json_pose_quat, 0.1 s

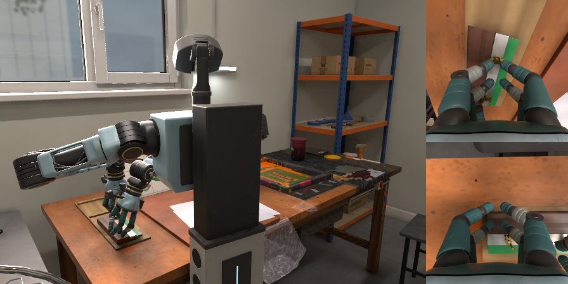R 185 263 54, -7 47 -88, 99 14 0, 9, tips 19 -13 131, 19 13 131, -19 13 131, -19 -13 131. L 317 228 65, 0 0 -100, 36 -93 0, 10, tips 19 13 131, 19 -13 131, -19 -12 131, -19 13 131. Base. Camera -829 476 574, 84 -50 -21, -51 -86 0
{"right": {"position": [0.185, 0.263, 0.054], "rotation": [0.184, -0.636, -0.733, -0.159], "gripper": 0.009, "thumb": [0.019, -0.013, 0.131], "index": [0.019, 0.013, 0.131], "middle": [-0.019, 0.013, 0.131], "ring": [-0.019, -0.013, 0.131]}, "left": {"position": [0.317, 0.228, 0.065], "rotation": [0.000, 0.983, 0.184, 0.002], "gripper": 0.010, "thumb": [0.019, 0.013, 0.131], "index": [0.019, -0.013, 0.131], "middle": [-0.019, -0.012, 0.131], "ring": [-0.019, 0.013, 0.131]}, "base": [0.000, 0.000, 0.000]}

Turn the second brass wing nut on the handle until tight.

{"right": {"position": [0.186, 0.263, 0.047], "rotation": [0.184, -0.636, -0.732, -0.159], "index": [0.019, 0.012, 0.131], "middle": [-0.019, 0.018, 0.133], "ring": [-0.019, -0.019, 0.133]}, "left": {"position": [0.325, 0.219, 0.064], "rotation": [0.000, 0.862, 0.507, 0.001], "middle": [-0.019, -0.013, 0.131]}}
